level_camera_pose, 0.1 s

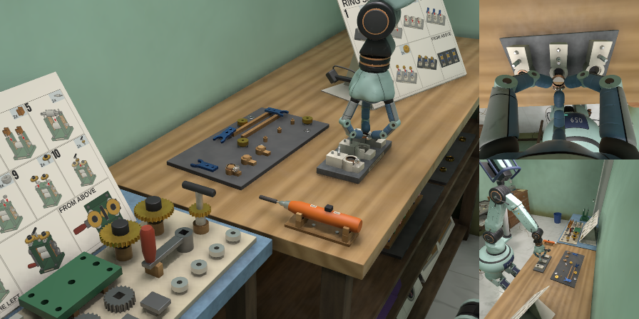R 257 520 1110, -2 100 1, 91 1 42, 21, tips 0 -20 133, 16 9 133, -15 9 133. Base. Camera 584, -1 46 89, 100 2 0
R564630527498600501591501542021t500500500i500500500m500500500 B500500500

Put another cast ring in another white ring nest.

R565634527500600501591500542006t500503498i496498497m504497497
